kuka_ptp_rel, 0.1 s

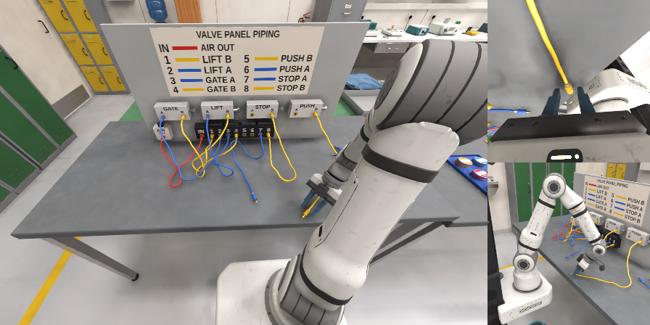R joints 34 16 132 14 63 -166, 310 -110 26, -28 45 -85, -85 -53 0, 33. Torso joints 405. Base. Head -3 46. Camera 4 145 597, 70 -4 -72, -6 -100 0

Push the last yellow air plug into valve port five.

PTP_REL {A1 0.08, A2 0.42, A3 0.00, A4 0.01, A5 -0.38, A6 -0.16}
